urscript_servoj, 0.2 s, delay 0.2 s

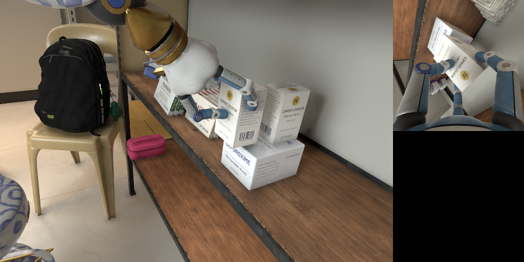R joints 87 26 76 96 -16 32 -12, 607 -215 552, 74 -1 -67, 67 -2 74, 54, tips 0 -17 145, 39 21 146, -38 20 146. Torso joints 195. Camera 342 -559 732, 44 75 -48, 88 -48 6
servoj([1.5264, 0.4568, 1.3267, 1.6705, -0.2838, 0.5518, -0.2152])
rq_move(158)
set_thumb([0.000, -0.017, 0.145])
set_index([0.039, 0.021, 0.146])
set_middle([-0.038, 0.020, 0.146])
set_torso([0.195])

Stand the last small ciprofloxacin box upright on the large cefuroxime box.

servoj([1.3254, 0.5133, 1.1732, 1.5582, -0.3528, 0.5559, -0.1661])
rq_move(185)
set_thumb([0.000, -0.018, 0.145])
set_index([0.024, 0.020, 0.144])
set_middle([-0.024, 0.019, 0.144])
